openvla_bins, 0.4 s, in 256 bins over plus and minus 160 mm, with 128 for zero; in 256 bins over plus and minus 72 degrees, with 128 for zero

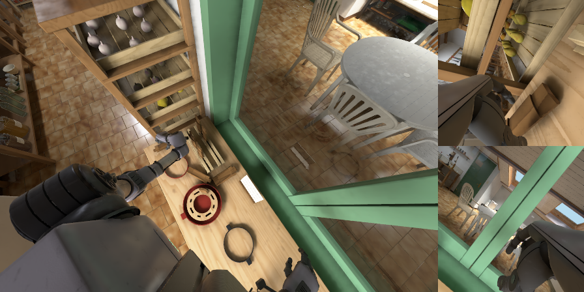R 287 412 548, 37 6 93, 69 -69 -23, 24, tips 15 20 124, 23 73 125, 5 44 75, -11 40 66, -27 38 60. L -357 -15 961, -43 56 71, 61 76 -23, 39, tips 15 -10 124, 24 -84 126, 5 -43 74, -11 -40 66, -27 -38 59. Base. Head 43 68. Camera 917, 0 -38 -93

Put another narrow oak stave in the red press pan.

128 128 128 128 128 128 64 128 128 128 128 128 128 128 128 128 128 128 128 128 128 128 127 133 137 128 128 128 81 128 126 128 128 133 128 128 128 128 128 128 128 128 128 128 128 128 128 128 128
